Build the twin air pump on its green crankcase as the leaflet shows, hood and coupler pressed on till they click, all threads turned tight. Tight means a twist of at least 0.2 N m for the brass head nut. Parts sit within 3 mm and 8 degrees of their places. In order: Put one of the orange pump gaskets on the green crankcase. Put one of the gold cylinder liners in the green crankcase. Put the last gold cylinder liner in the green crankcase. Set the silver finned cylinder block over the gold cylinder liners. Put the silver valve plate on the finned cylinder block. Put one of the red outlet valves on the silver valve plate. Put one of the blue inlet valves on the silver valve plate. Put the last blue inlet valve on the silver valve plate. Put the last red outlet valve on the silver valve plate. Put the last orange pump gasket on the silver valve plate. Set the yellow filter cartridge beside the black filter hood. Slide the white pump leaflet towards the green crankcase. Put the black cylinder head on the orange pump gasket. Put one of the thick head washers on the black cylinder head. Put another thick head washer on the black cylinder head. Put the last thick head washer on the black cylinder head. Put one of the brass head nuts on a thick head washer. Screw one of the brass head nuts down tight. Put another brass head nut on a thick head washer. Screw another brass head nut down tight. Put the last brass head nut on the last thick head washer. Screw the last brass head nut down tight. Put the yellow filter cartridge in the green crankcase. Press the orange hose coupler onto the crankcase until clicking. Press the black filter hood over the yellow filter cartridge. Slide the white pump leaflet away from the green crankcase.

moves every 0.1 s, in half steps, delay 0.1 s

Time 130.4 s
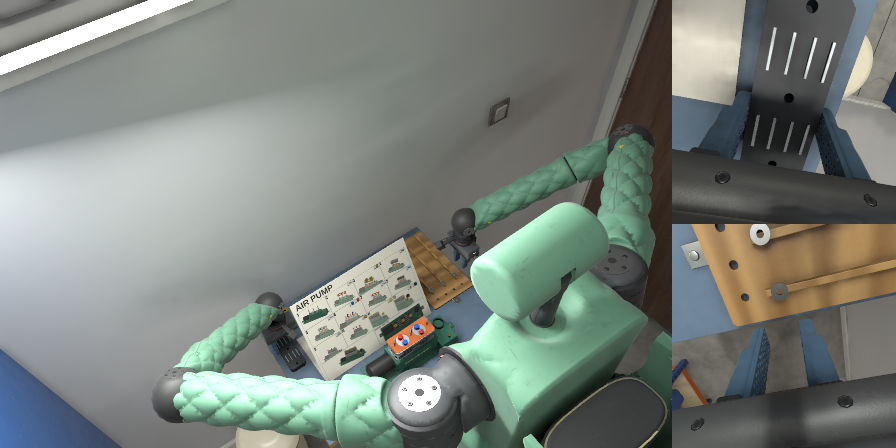C550 R572892526500600500447500585027e681772529 L421907463507599488416500446056e391779369

L501430498
L498410499
L501396498e492460487
L501388498e492452487
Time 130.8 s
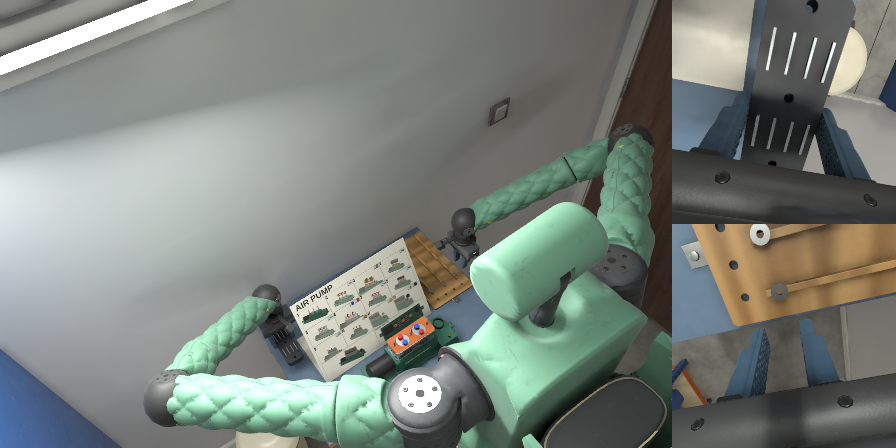C550 R572892526500600500447500585027e681772529 L421894463507599488416500446056e389773365

L501384498e493454488
L501382498e495456487
L501382498e495454487
L501380498e497458491
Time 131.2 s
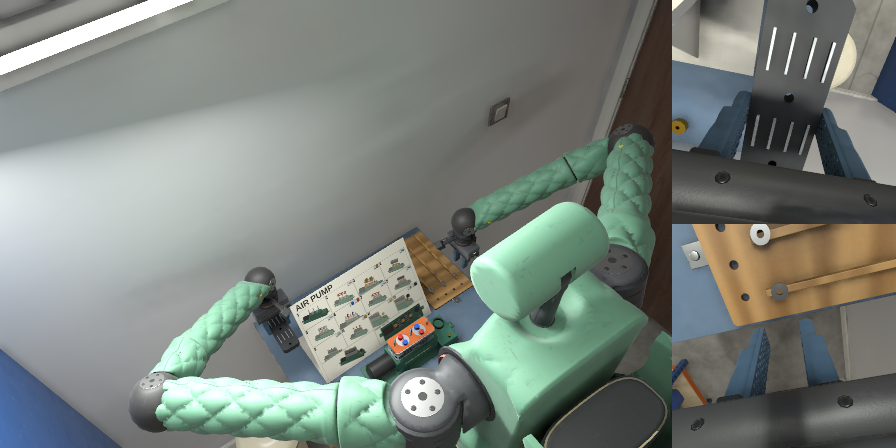C550 R572892526500600500447500585027e681771529 L421871463507599488416500446056e387762358

L499382497e497458491
L501382498e497460493
Re487502505 L506386499500502500500e499462497
L517384500500508500500e500458500
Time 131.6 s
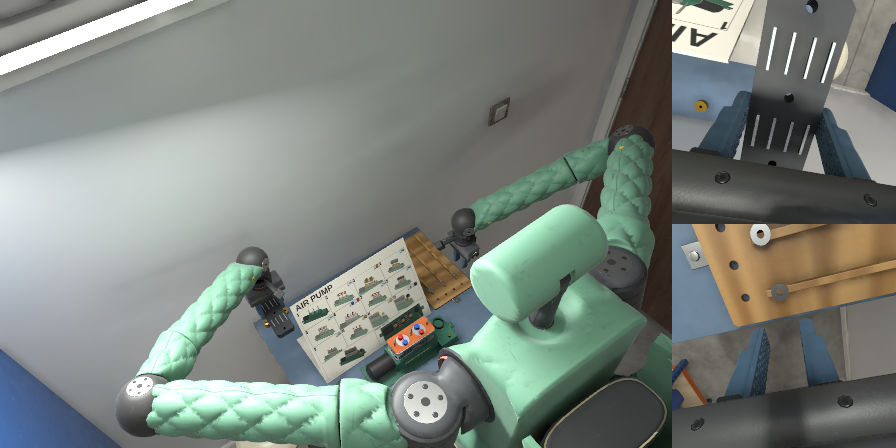C550 R572892526500600500447500585027e681772529 L421847463507599488416500446056e386753353

L537400496500516500500e503466517
L567430494500528500500
L594466493498538499500
L607502492498544499500
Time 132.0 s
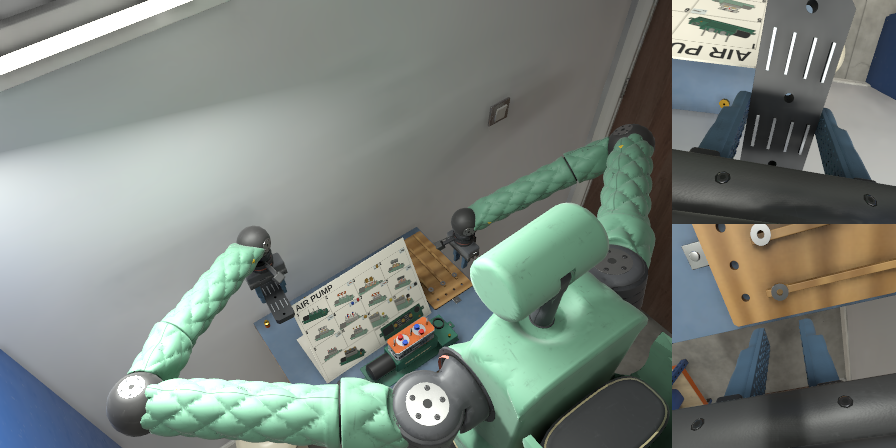C550 R572891526500600500447500585027e681772529 L429827463506599488410500456056e386745352

L607524492500544500500e508510568
L608538490500544500500e511512577
L606538489500544500500e513514581
L603538490498544499500e517520586
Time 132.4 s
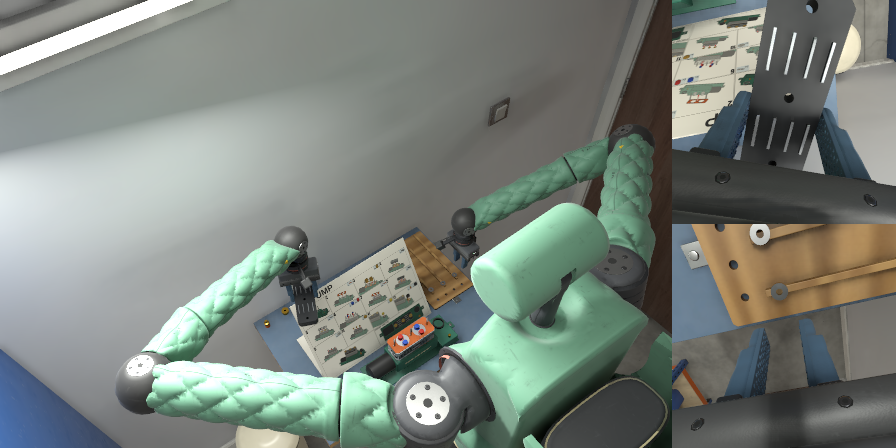C550 R572892526500600500447500585027e681772529 L451831462501599486401499488056e387746364

L603540490498544499500e518526587
L602540492500544500500e522526589
L603538490500544500500e527528596
L602538489500542500500e533530594
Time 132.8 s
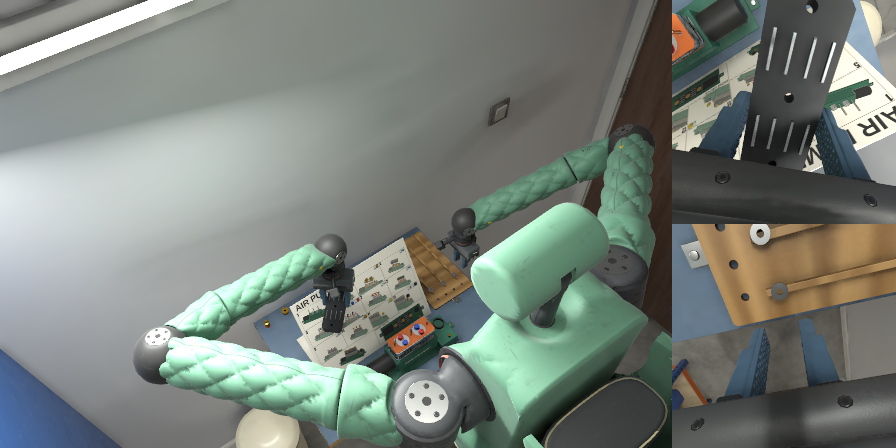C550 R572892526500600500447500585027e681772529 L473841460497599486402499520056e391750381

Re489504505 L603540490500544500500e540530599
L600538490499544497500e545532598
L603538490499544497500e551534599
L602540489500542500500e557536601
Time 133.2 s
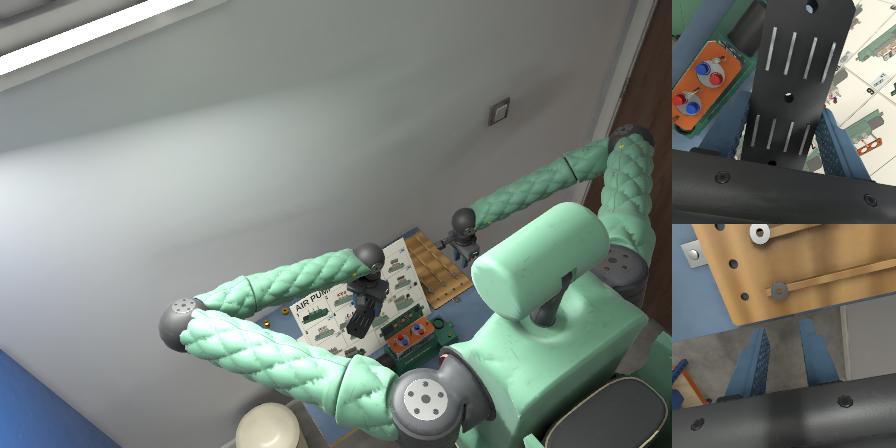C550 R572892527500600500447500585027e681772529 L495850459493599488414500550056e398756401

L600538490500542500500e563536600
L599536492500542500500e565532597
L592534492500540500500
L568534493500528500500
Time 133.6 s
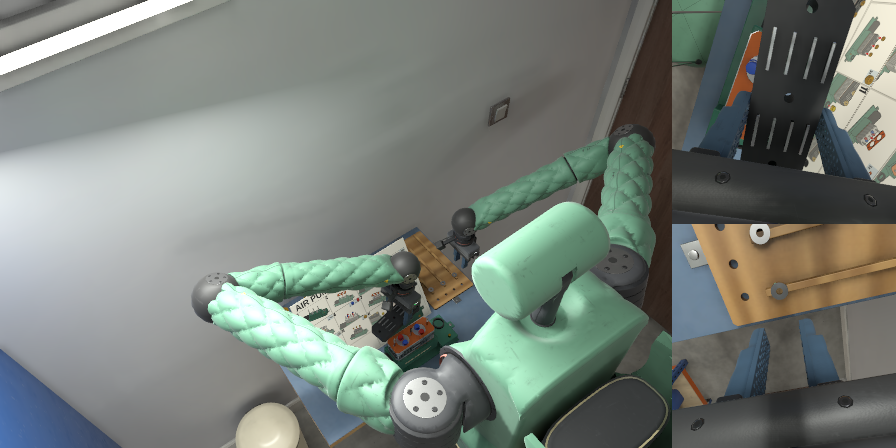C550 R572892526500600500447500585027e681772529 L516859458489599491434500575056e411763422

L543532493501518498500
L518526495501510498500
L503520495
L498510496
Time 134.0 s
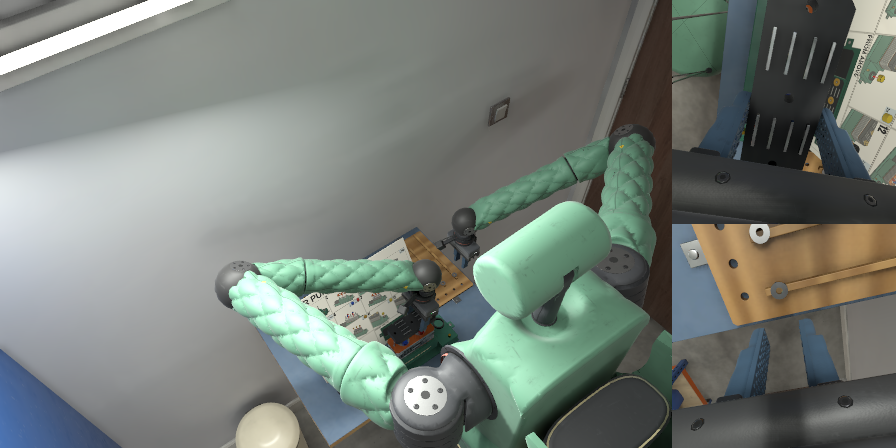C550 R572892527500600500447500585027e681772529 L527866457488599493446500584056e419769431

hold
hold
hold
L501494498499500502500
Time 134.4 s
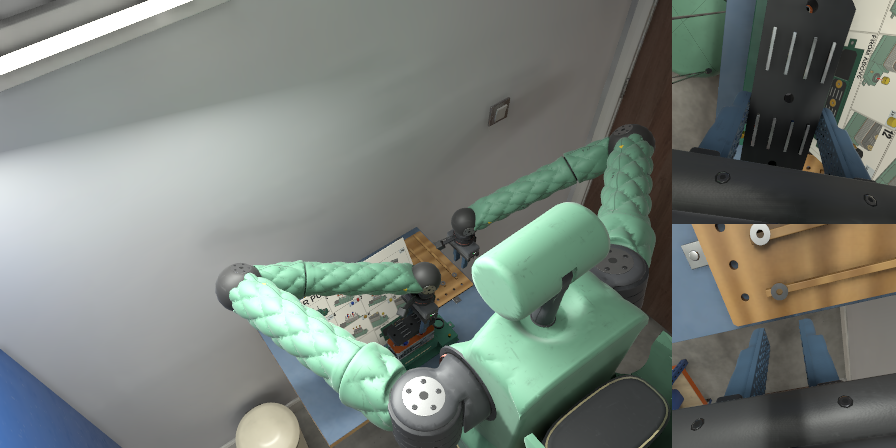C550 R572892526500600500447500585027e681772529 L527868457488599493446500584056e419770431

L499496497
L498498496
L498504496
L499508497
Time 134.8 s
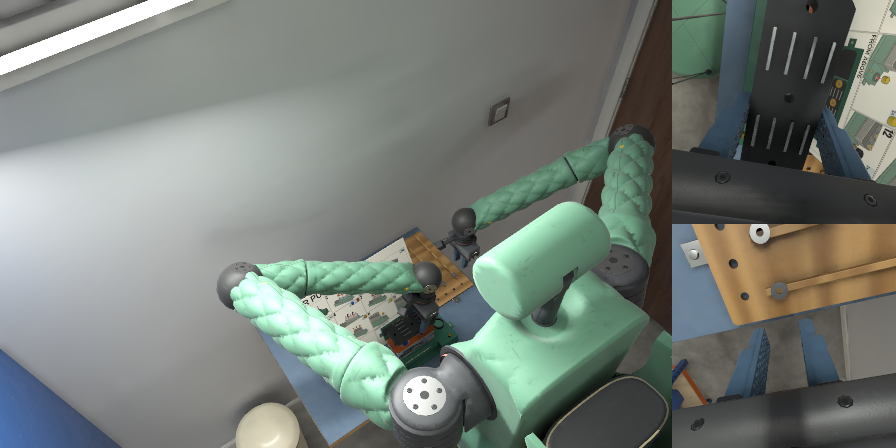C550 R572892527500600500447500585027e681772529 L527868457488599492446500584056e420770431

L501510496
L501506496
hold
hold
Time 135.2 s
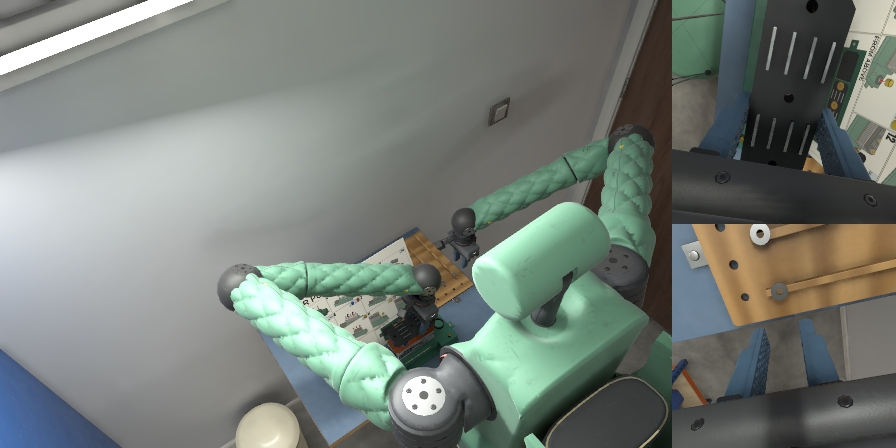C550 R572892526500600500447500585027e681772529 L527871457488599492446500584056e420772431

hold
L501518498
L501538498
L501540498e506524502
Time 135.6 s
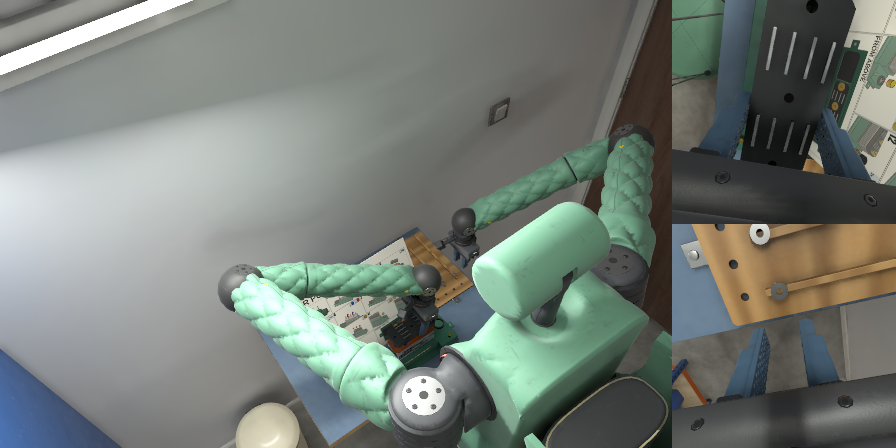C550 R572892526500600500447500585027e681772529 L527872457488599492446500584056e420773431

L499532497501500498510e504514501
L499534497501500498508e504522498
hold
hold
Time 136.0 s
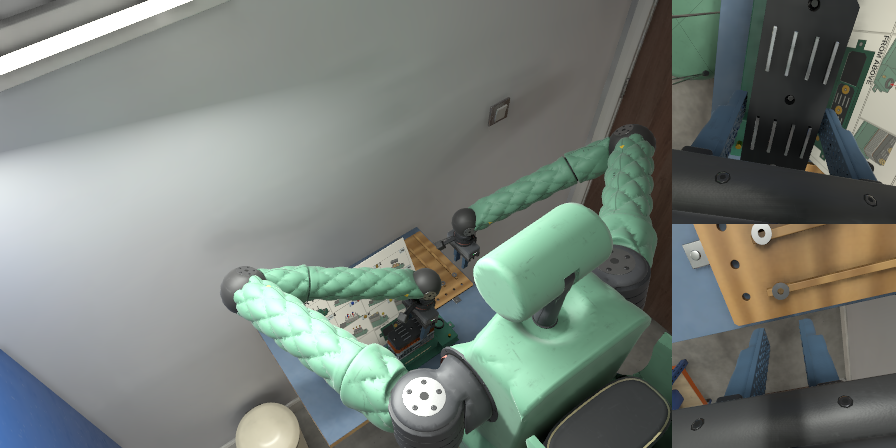C550 R572892526500600500447500585027e681772529 L527877457488599493447500584066e421776432

hold
hold
hold
hold
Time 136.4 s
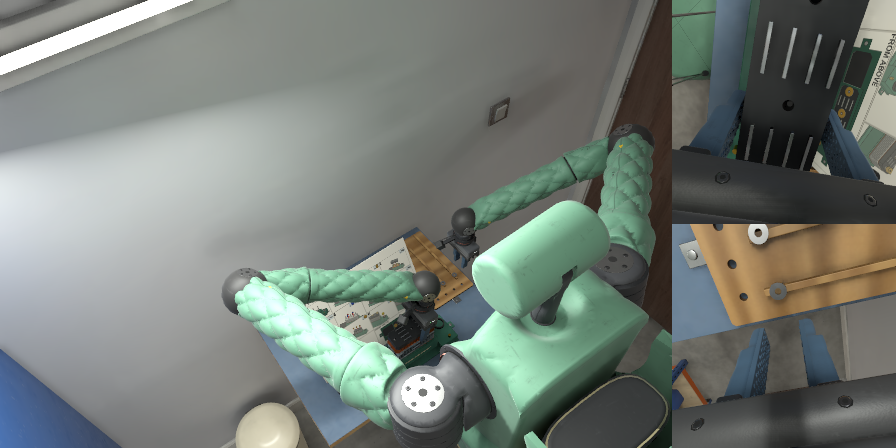C550 R572892527500600500447500585027e681772529 L527879457488599492446500584064e421777431

hold
hold
hold
hold
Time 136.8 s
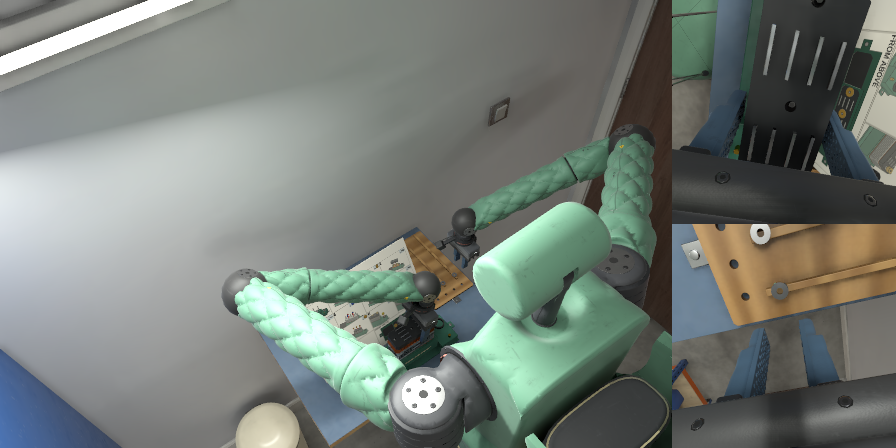C550 R572892526500600500447500585027e681772529 L527879457488599493446500584064e421777431

L498500496
hold
hold
hold
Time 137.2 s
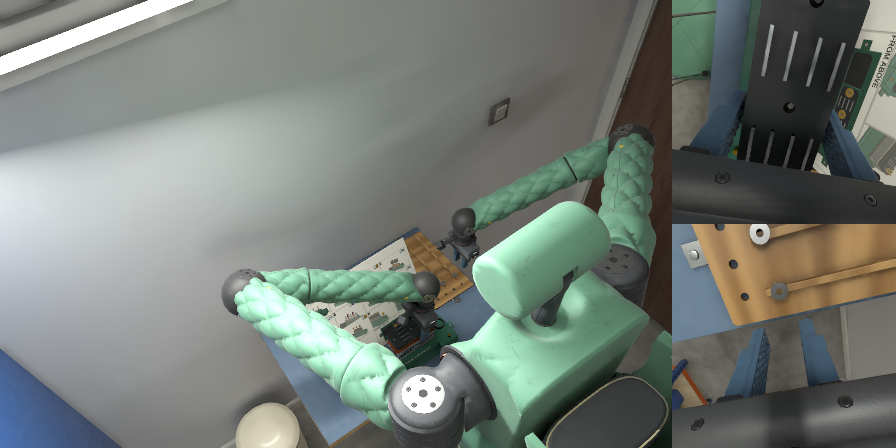C550 R572892526500600500447500585027e681772529 L526879457488599493446500584064e421777431

R499498497 L498488499
L498478499
L499472497
L501474496
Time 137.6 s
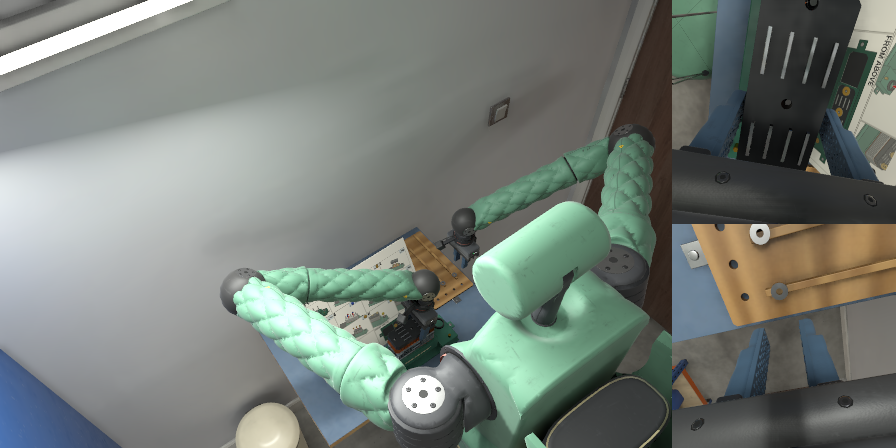C550 R572892526500600500447500585027e681772529 L526877457488599493446500584064e421776431

L499484497
hold
hold
L499498497500500500493
hold
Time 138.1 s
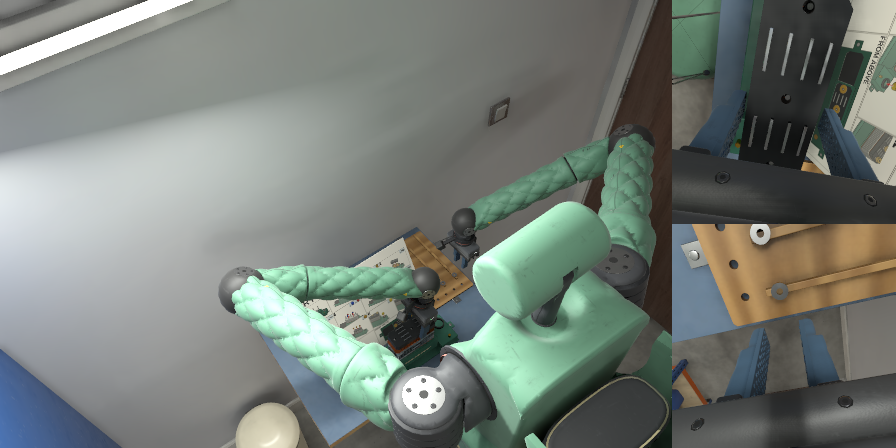C550 R572892526500600500447500585027e681772529 L526874457488599492446500584064e420774431

hold
L499498497500500500493
hold
L499496497500500500493
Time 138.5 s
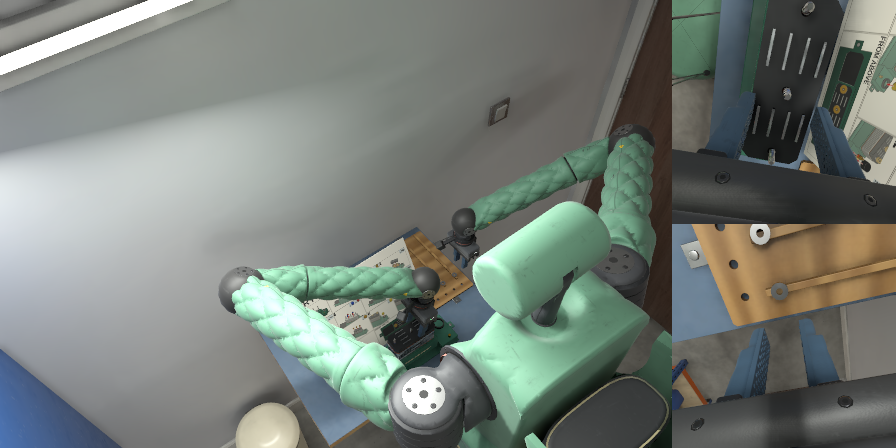C550 R572892526500600500447500585027e681772529 L526874457488599492446500584050e420774431

hold
L499498497502500501493
hold
L501498496500500500493
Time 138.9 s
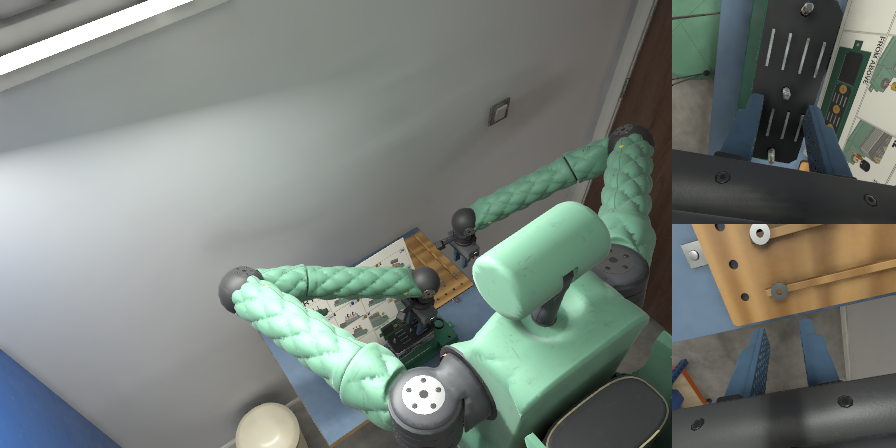C550 R572892526500600500447500585027e681772529 L526874457488599492446500584036e420774431

hold
L499498497500500500493
hold
L499498497500500500493
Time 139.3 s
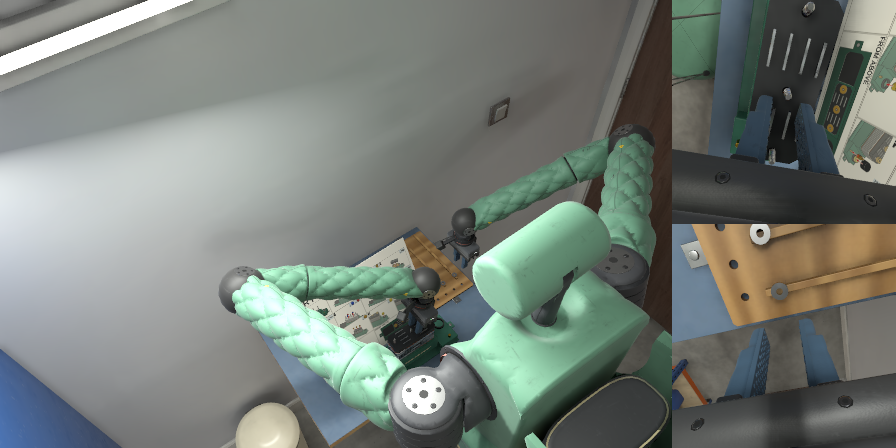C550 R572892526500600500447500585027e681772529 L526874457488599492446500584022e420774431

hold
L501498498500500500494
hold
L499498497500500500497
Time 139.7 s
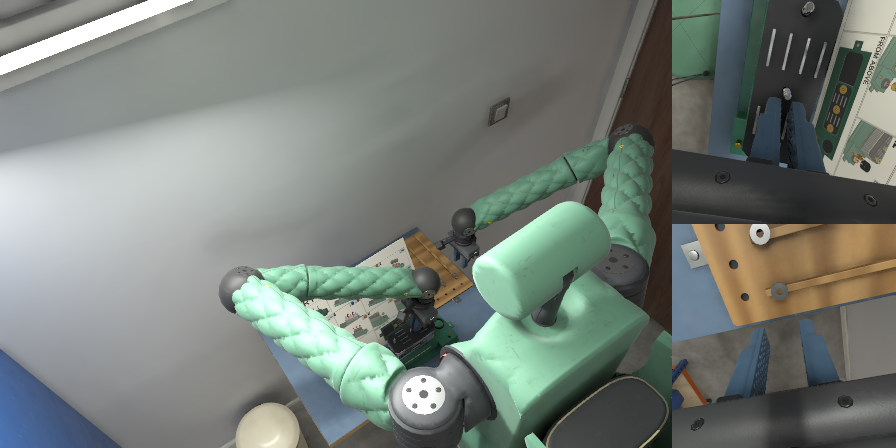C550 R572892526500600500447500585027e681772529 L526874457488599492446500584008e420774431

hold
hold
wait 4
L501496496
hold
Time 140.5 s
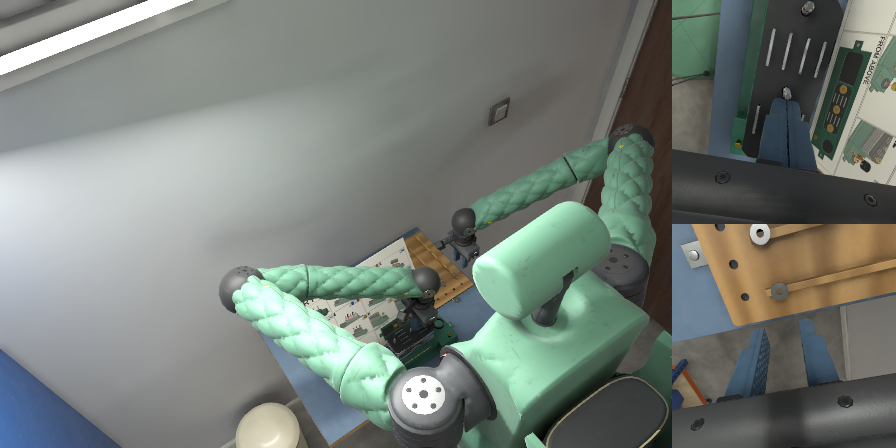C550 R572892526500600500447500585027e681772529 L526874457488599492446500584000e420774431

hold
hold
R491512492 L499486497
R483526486 L498474499
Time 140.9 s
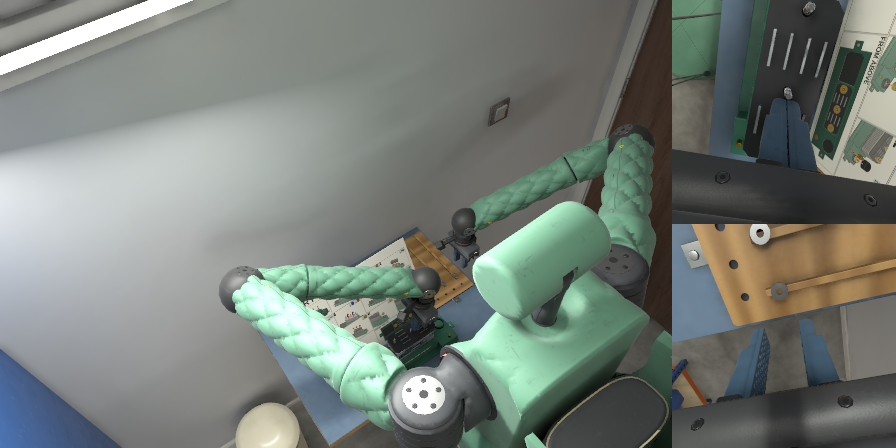C550 R572892526500600500447500585027e681772529 L526874457488599492446500584000e420774431

R480532484 L491464503501508498500
R480530487 L481458511501518496500e482458488
R488518489 L465448527502530494500e475438480
L452442540503542492500e466434468
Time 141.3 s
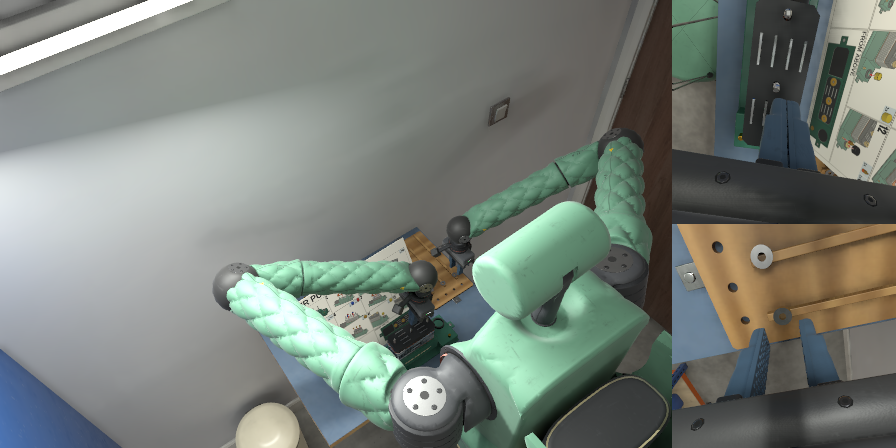C550 R568899524500600500447500585027e675776531 L524866459489599494454501589000e418768430

L443438546501552491500e463436458
L440438546501556491500e462436455
Re493504503 L438438550501556491500e466440453
L438442550499556490500e467454452
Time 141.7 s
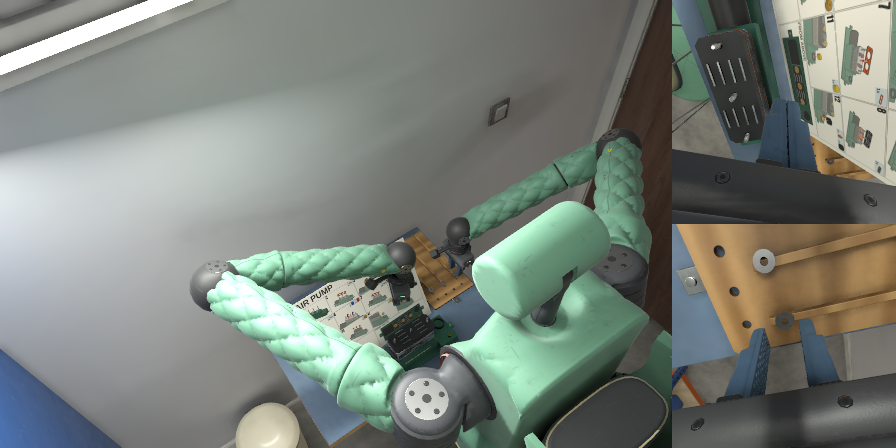C550 R568899523500600500447500585027e675777531 L512854469494600498490501599000e410754422

R498496499 L433442554498558489500e472456455
L431450552498556489500
L430452554499556490500
L428462553497558491500
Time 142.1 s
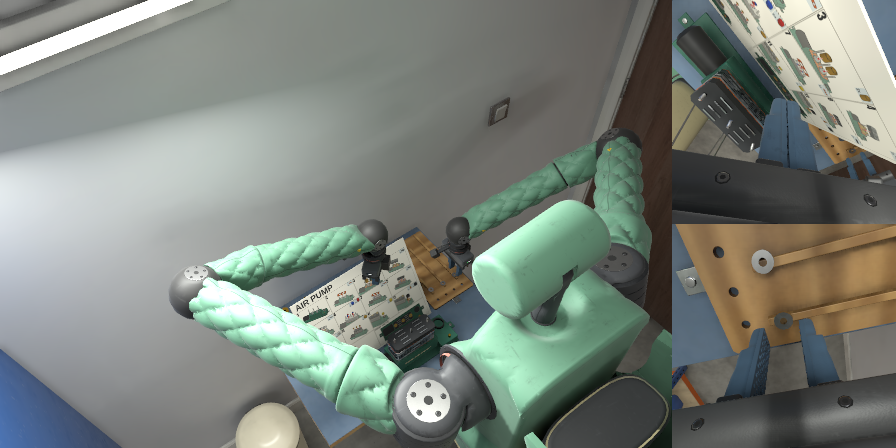C550 R568899524500600500447500585027e674776531 L497843481501600498531502595000e404743411

L429464556496558492500
L428468557496558492500
L428474553496554492500
L433478546496548492500e504506508
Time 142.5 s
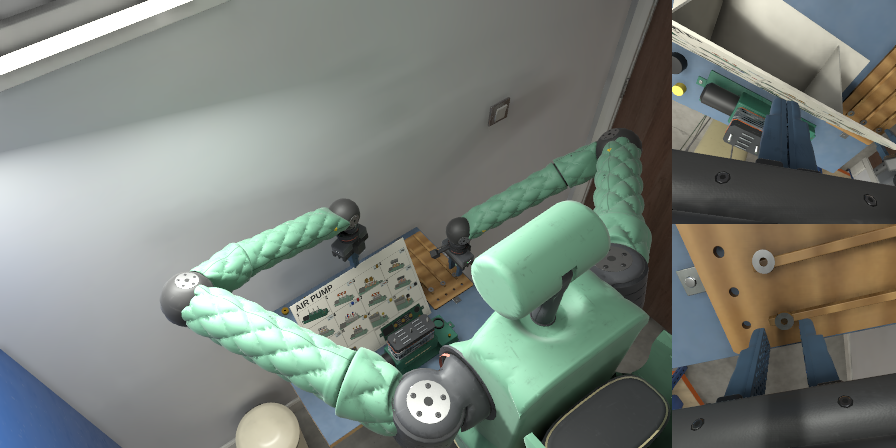C550 R568899524500600500447500585027e675776531 L480835495506599492570501571000e401741405

L445482538496540495500e509502516
L459484528498532496500
L478490514499518497500
hold
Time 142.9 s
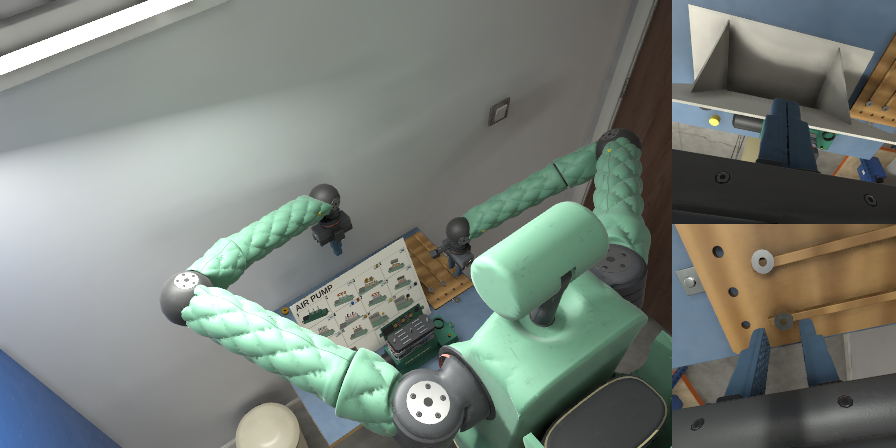C550 R568899524500600500447500585027e675777531 L472833502508599488584500554000e401741406

hold
hold
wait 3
R498496496
hold
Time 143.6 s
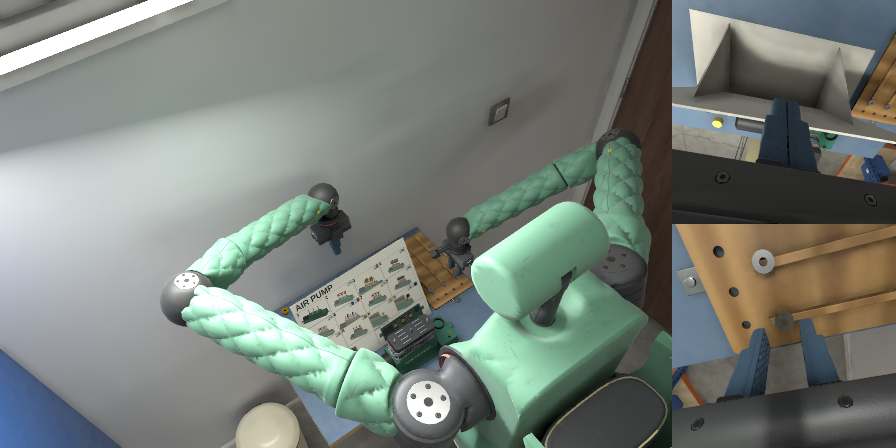C550 R568899524500600500447500585027e675777531 L471833502508599488585500553000e401741406

hold
hold
R499514497
R499528497
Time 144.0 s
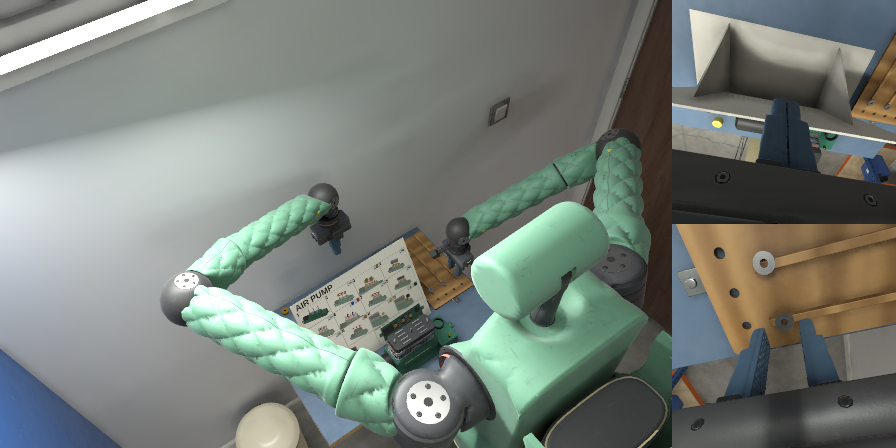C550 R568899524500600500447500585027e675777531 L471833502508599488585500553000e401741406

R499530497
R498518499
R499508497
hold
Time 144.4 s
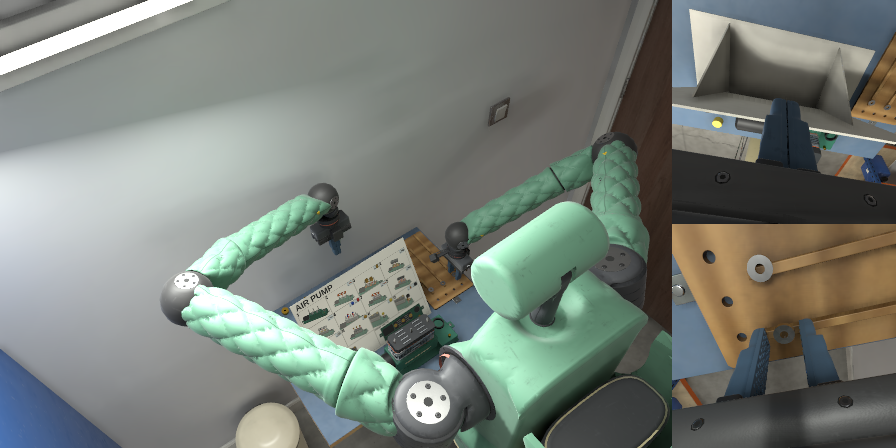C550 R567905524500600500447500585027e673780531 L471833502508599488585500553000e401741406

hold
R499498497500500500497
hold
R499496497500500500497
R499496497502500501497
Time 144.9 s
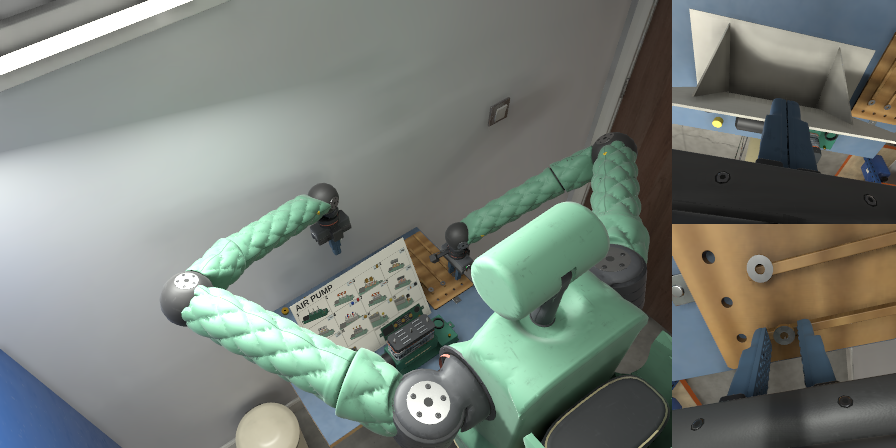C550 R568905524500600500447500585024e673780531 L471833502508599488585500553000e401741406

R499496497502500501497
R499498497500500500497
R499498497500500500497
R499496497500500500497
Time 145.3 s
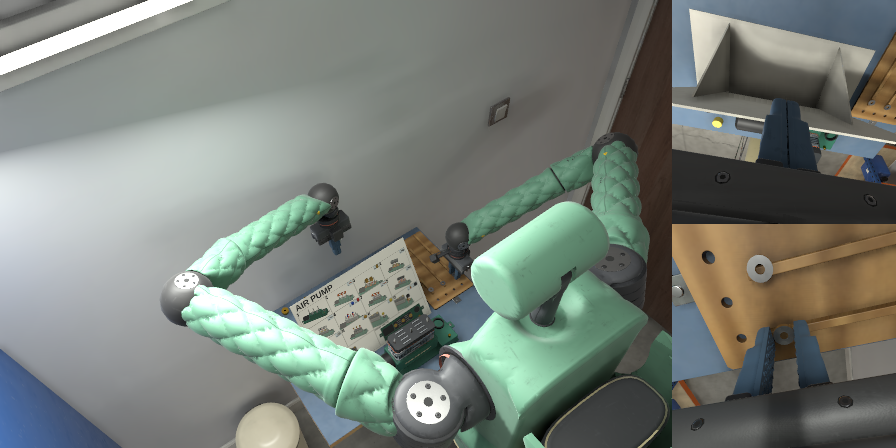C550 R568905524499600500447500585018e673780531 L471833502508599488585500553000e401741406

hold
R499498497501500498497
R499498497
R499496497500500500500
hold
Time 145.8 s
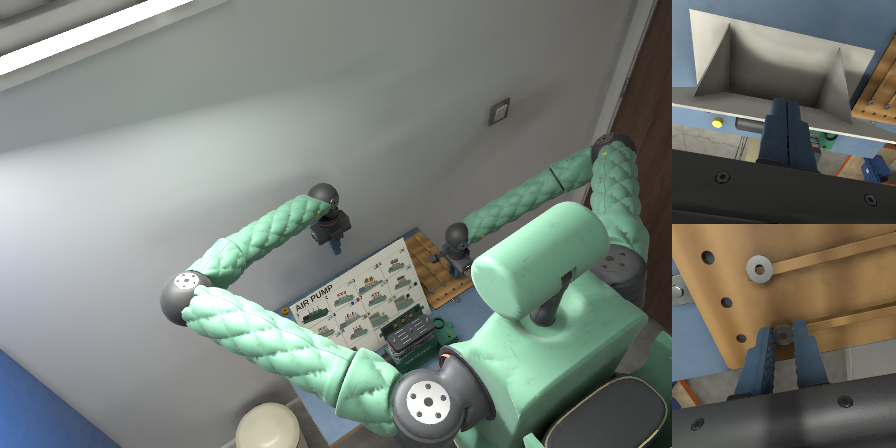C550 R567905524500600500447500585017e673780531 L471833502508599488585500553000e401741406

hold
R499498497
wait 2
R499482497
R499468494e494486506
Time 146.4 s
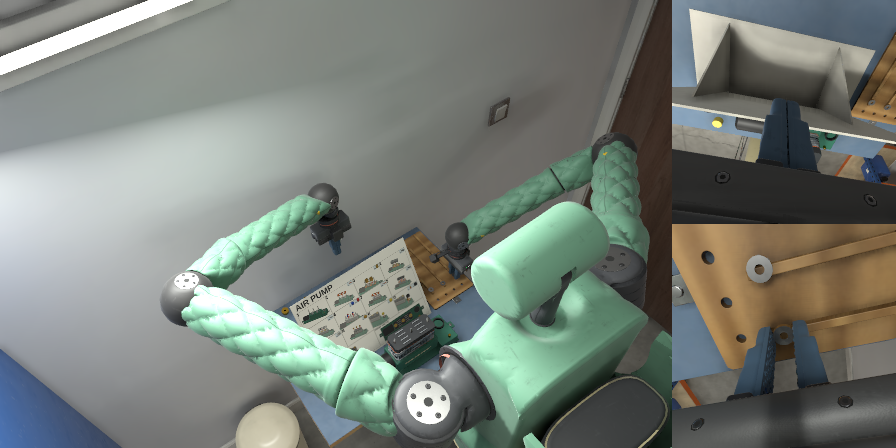C550 R567905524500600500447500585017e673780531 L471833502508599488585500553000e401741406

R494458484
R485456468
R472454448
R463454429
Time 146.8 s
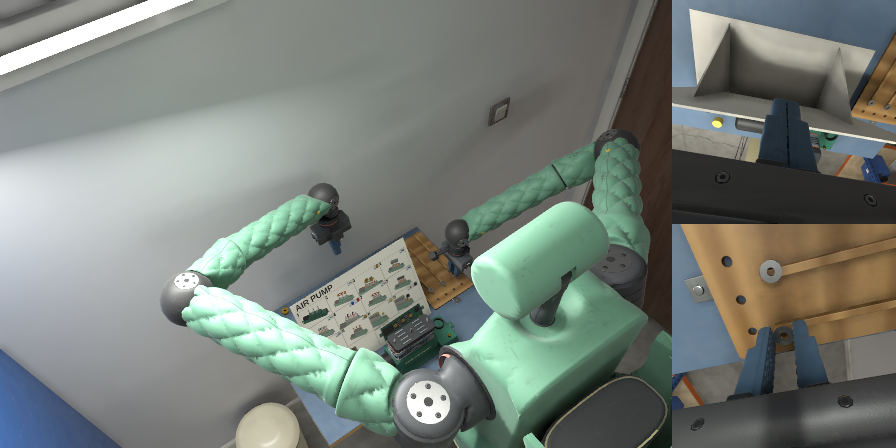C550 R566898521500600500447500585017e674777531 L471833502508599488585500553000e401741406

R458452416e453502516
R457450411e444502518
R455450409e442504519
R454450411e437508518
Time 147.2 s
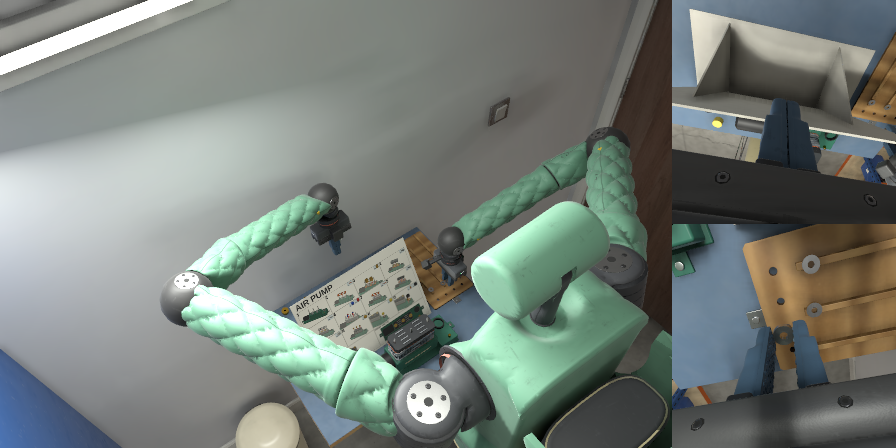C550 R558888505500600500447500585017e667777534 L471833502508599488585500553000e401741406

R455450412e434506519 L499496497
R457448411e428508517
R455448409e421508517
R455450412e418508515
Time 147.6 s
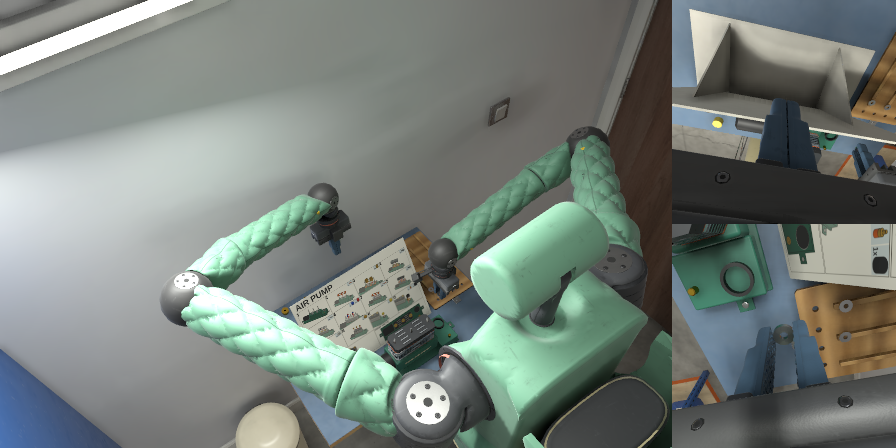C550 R547877484500600500447500585017e650778538 L471833502508599488585500553000e401741406

R458452416e417508512
R460458423e420510509
R469474436e432514505
R480494455e451514501
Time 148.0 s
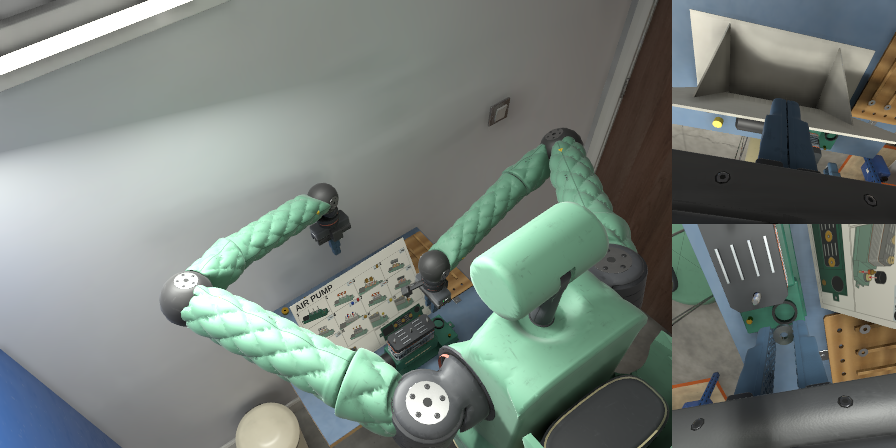C550 R539868469500600500447500585017e637780540 L471833502508599488585500553000e401741406

R491510477
R498516492
R502512497
hold
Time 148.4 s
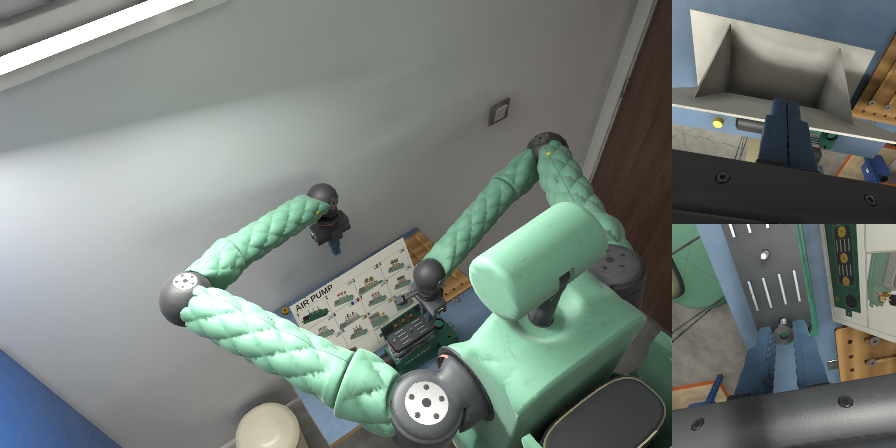C550 R536870463500600500447500585017e630783540 L471833502508599488585500553000e401741406

hold
hold
R501504498
R501508498
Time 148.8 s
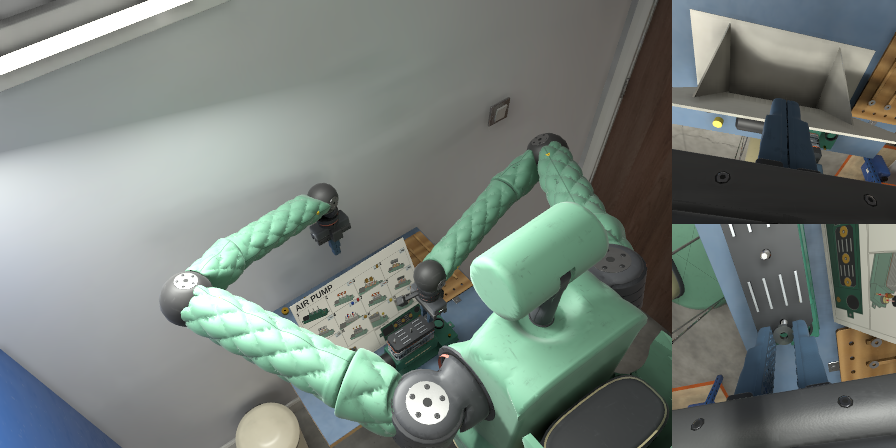C550 R536870463500600500447500585017e630783539 L471833502508599488585500553000e401741406

R501512498
R499510497
hold
R499500497
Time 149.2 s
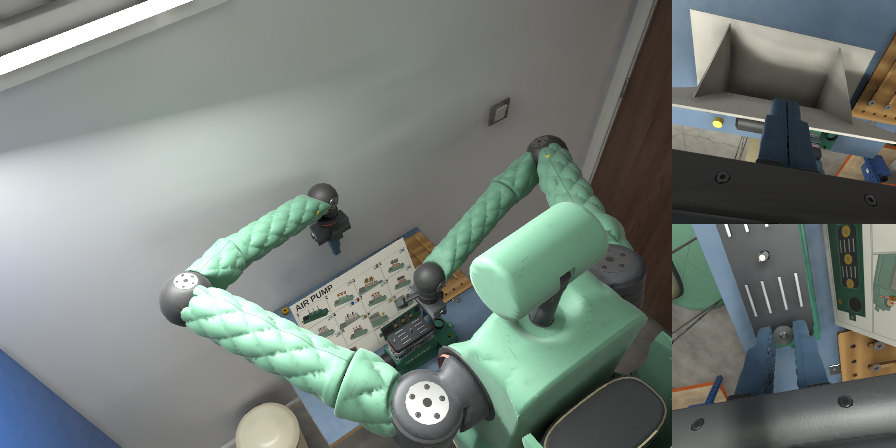C550 R536873463500600500447500585017e630785539 L471833502508599488585500553000e401741406

hold
hold
R501506498
R501512498
R499514497
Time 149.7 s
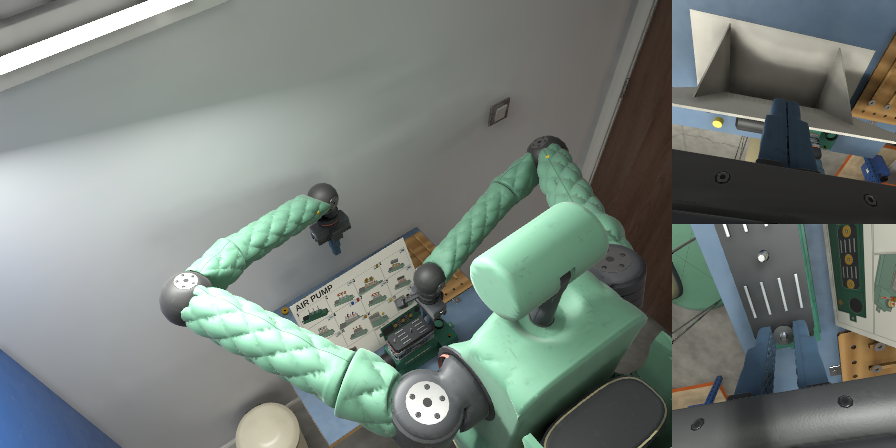C550 R537874463500600500447500585017e630785539 L471833502508599488585500553000e401741406

R499508497500500500508
R501504498
hold
hold
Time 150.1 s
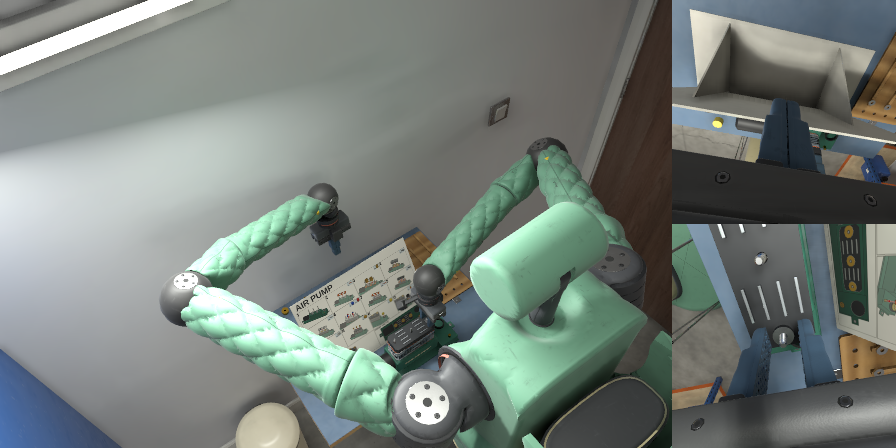C550 R536876464500600500447500585025e630787539 L471833502508599488585500553000e401741406

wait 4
R502498497
hold
hold
hold
R501486498
R501474498
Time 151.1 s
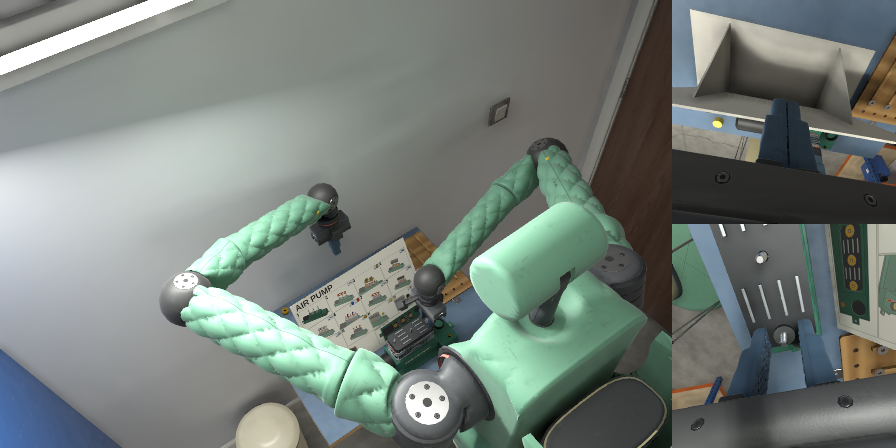C550 R537876463500600500447500585025e631787539 L471833502508599488585500553000e401741406

R503460502500498500500e503470507
R505454511500496500500
R514470536500490500500
R526496561500482500500
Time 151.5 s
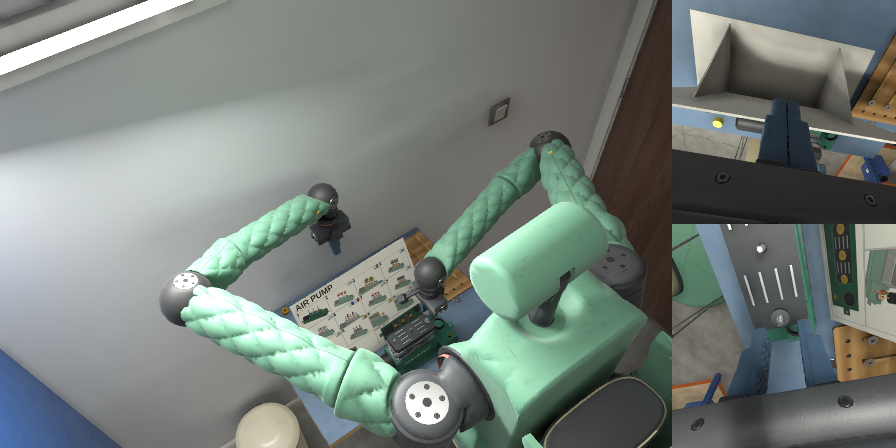C550 R537868465500600500445500583025e632782540 L471833502508599488585500553000e401741406

R532518577500478500500
R535532584500476500500e565474496
R536540587500474500500
R534538586502474501503
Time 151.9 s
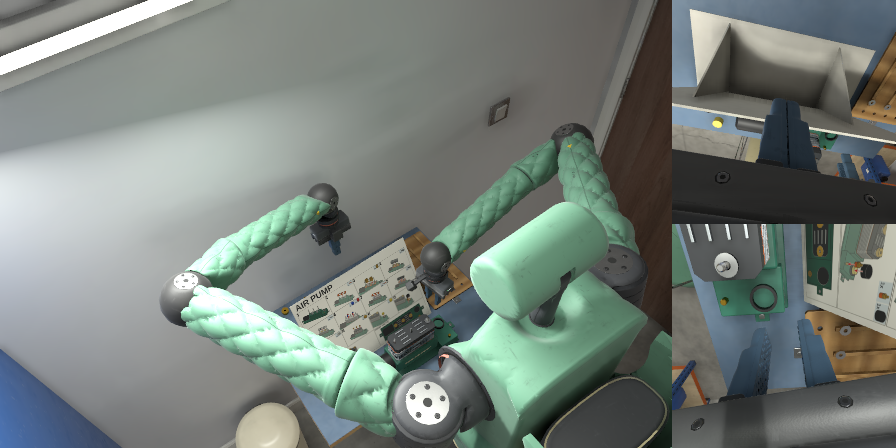C550 R544873482500600500432500574025e646776539 L471833502508599488585500553000e401741406

R535538584502474501500
R533538583500474500500
R532538584501474498500e531488494
R532538582503476499500e522488496
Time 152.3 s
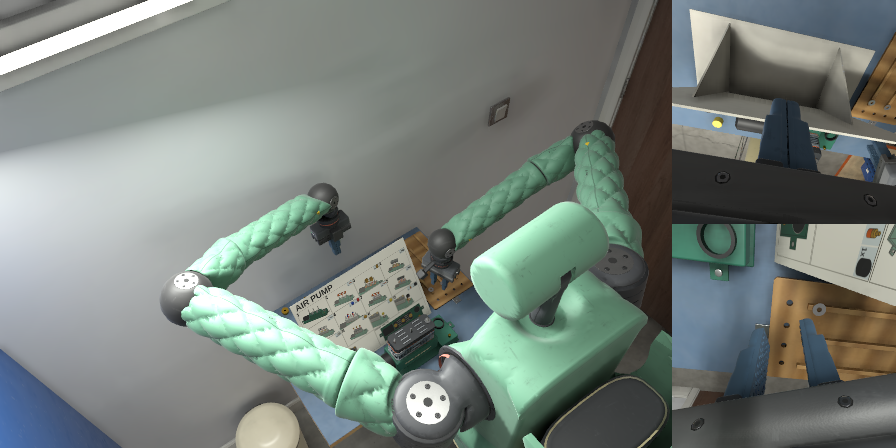C550 R551882500500600499419500559028e658773537 L471833502508599488585500553000e401741406

R526544568502480501500e509498497
R522552553500484500500
R512552532500490500500
R505548513
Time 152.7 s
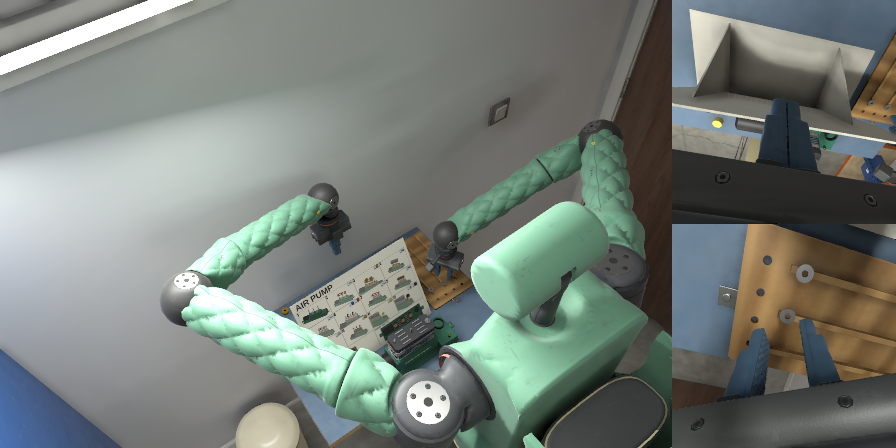C550 R556892514500600499412500548028e663772536 L471833502508599488585500553000e401741406

R502534501
R501522496
R499508497
hold
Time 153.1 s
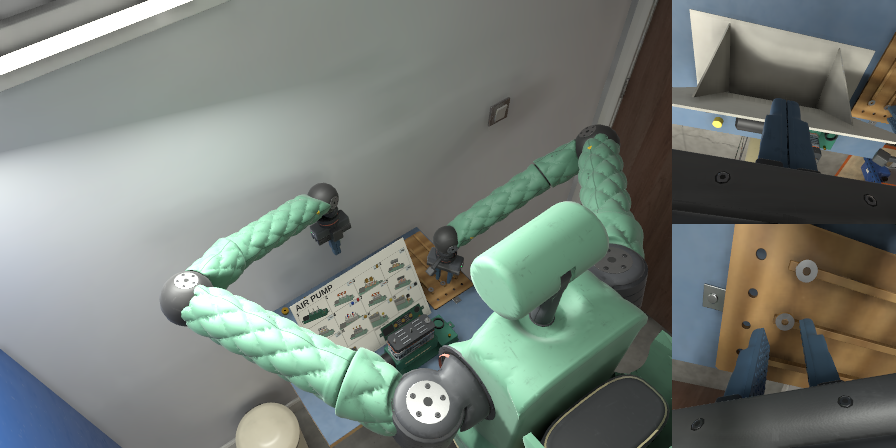C550 R557899515500600499412500547028e662776536 L471833502508599488585500553000e401741406

hold
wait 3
R498496496
hold
hold
